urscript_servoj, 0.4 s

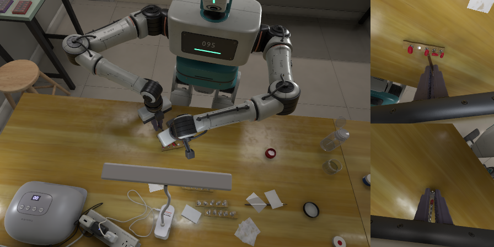R joints 94 44 -104 124 -94 79 -147, 356 -159 12, -1 0 -100, -72 69 0, 12. L joints 100 6 -102 73 125 -74 107, 427 -84 92, -28 -29 -92, 72 -69 0, 7. Torso joints 243. Base. Camera 801 43 890, -49 -8 -87, -22 98 3
servoj([1.6336, 0.7749, -1.8100, 2.1618, -1.6375, 1.3864, -2.5636]) # right
rq_move(232) # right
servoj([1.7386, 0.1003, -1.7845, 1.2727, 2.1863, -1.2992, 1.8659]) # left
rq_move(242) # left
set_torso([0.243])
set_base([0.000, 0.000, 0.0000])

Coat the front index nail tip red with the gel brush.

servoj([1.6319, 0.7752, -1.8109, 2.1600, -1.6367, 1.3848, -2.5659]) # right
rq_move(235) # right
servoj([1.7391, 0.0830, -1.7907, 1.2916, 2.1712, -1.2792, 1.8980]) # left
rq_move(254) # left
set_base([0.000, 0.000, -0.0001])
